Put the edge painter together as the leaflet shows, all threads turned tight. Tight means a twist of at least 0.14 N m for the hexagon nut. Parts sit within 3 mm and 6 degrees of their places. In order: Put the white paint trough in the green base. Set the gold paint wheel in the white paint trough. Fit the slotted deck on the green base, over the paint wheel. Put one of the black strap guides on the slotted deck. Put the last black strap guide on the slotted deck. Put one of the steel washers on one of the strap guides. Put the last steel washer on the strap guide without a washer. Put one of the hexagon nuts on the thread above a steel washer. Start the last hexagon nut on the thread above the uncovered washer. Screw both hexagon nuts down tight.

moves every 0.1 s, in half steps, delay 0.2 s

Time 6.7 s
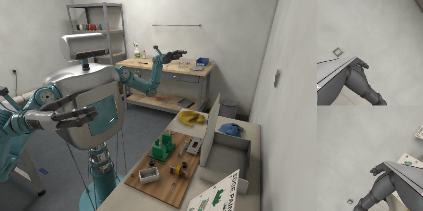C527 R445551359573483566568508427096t515488623i521606624m504606625e354617366 L521546499496483402402520500072t515512623i516395624m506457575e481626572

Ri495500500m501444462
Rm502458456
Ri498500500m502481468
Rm501496486
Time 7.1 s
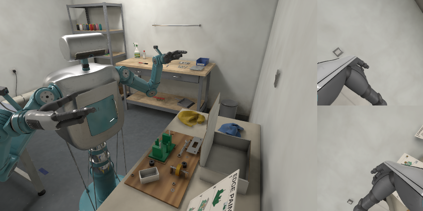C527 R445551359573483566568508427076t515488623i517605624m505553600e354617366 L521546499496483402402520500072t515512623i516395624m506456574e481626572

Rm501499493
Ri499499500m500500495
R505506503499500501500t500506501i499494501 L499504496501502499500t500494501i499506501
R514516506496498504500t500511501i500489501 L495512488506502498500t500489501i499511501
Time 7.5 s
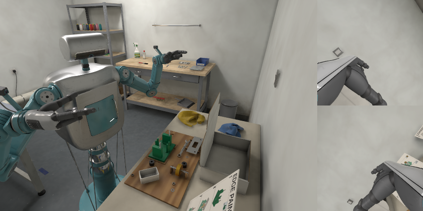C527 R445551359573483566568508427072t515488623i516605624m506544577e354617366 L521546499496483402402520500072t515512623i516395624m506456574e481626572

R528532513490496506500t500512501i500486501 L489528475512504492500t500488501i500511501
R544550520482494510500t500513500i500487500 L483544459519508488500
R558566526478492514500t500512500i500487500 L479558446524512484500t500495500i500506500
R565576531475490517500t500513500i500488500 L475566439528514483500t500497500
